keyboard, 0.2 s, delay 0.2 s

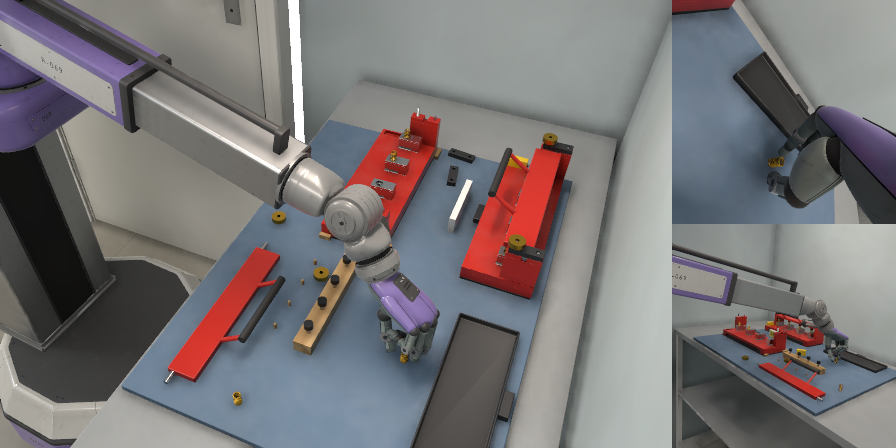R 103 785 543, -14 96 -26, 88 0 -47, 8, tips 15 29 122, 15 66 123, 6 36 87, -9 31 79, -18 32 71. Base. Camera 820, 0 69 72, 100 0 0

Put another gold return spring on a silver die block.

> x3 thumb 0 4 0 index 0 -1 0
